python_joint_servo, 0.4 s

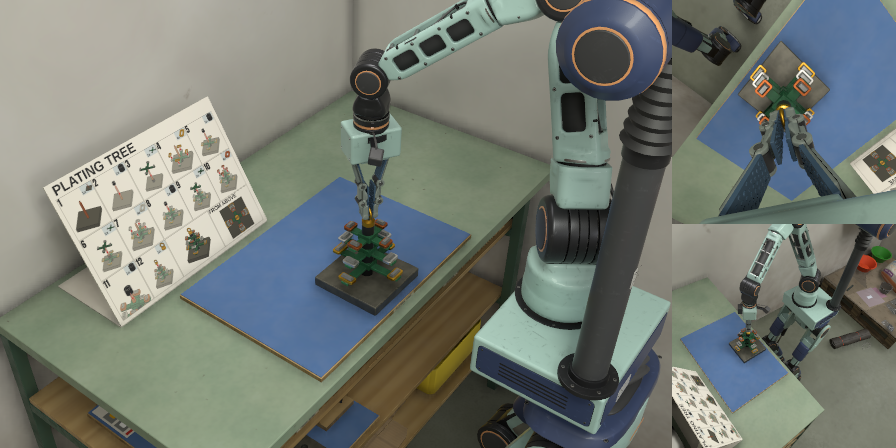R joints 54 22 63 119 -25 53 -125, 425 -1 196, 0 0 -100, 54 84 0, 5. Torso joints 378. Base. Camera -315 1052 1156, 48 -62 -61, -79 -61 0
arm.servo_j([0.937, 0.385, 1.093, 2.076, -0.430, 0.924, -2.175])
arm.gripper.move(0.005)
torso.move(0.378)
base.move(0.000, 0.000, 0.000)

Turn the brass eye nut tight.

arm.servo_j([0.776, 0.300, 0.881, 2.077, -0.301, 0.888, -1.388])
arm.gripper.move(0.000)
